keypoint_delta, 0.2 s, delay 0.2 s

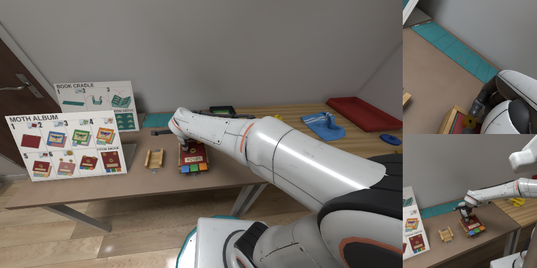R -80 536 464, 0 100 0, -4 0 100, 9, tips 25 45 154, 25 88 156, 9 62 104, -14 57 93, -30 55 83. Base. Camera 594, 0 70 71, 100 0 0

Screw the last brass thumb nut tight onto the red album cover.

R500499497487501514509501492t501509497i502490497m500500493r500500494l501501494 B500500500
